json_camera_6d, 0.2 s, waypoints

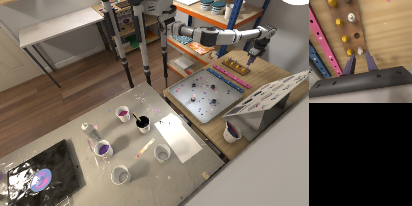R 696 -295 1016, 9 59 80, 82 -50 28, 31. Base. Camera 774, -9 -60 -79
{"arm": {"position": [0.696, -0.295, 1.016], "rotation": [-0.561, -0.635, 0.531, 0.823, -0.496, 0.277], "gripper": 0.031}, "base": [0.000, 0.000, 0.000]}

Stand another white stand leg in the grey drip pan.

{"arm": {"position": [0.698, -0.282, 1.034], "rotation": [-0.561, -0.634, 0.531, 0.823, -0.497, 0.276], "gripper": 0.031}, "base": [0.000, 0.000, 0.000]}
